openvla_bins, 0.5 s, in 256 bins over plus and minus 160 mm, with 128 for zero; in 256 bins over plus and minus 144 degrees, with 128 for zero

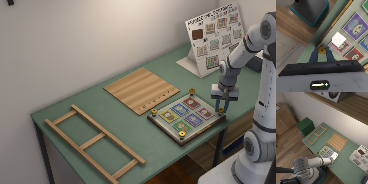R 365 76 1472, -1 78 63, -99 -11 13, 24. Base. Camera 1032, 0 -78 -63

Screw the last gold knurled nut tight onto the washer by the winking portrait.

128 128 128 128 172 164 31 128 128 128
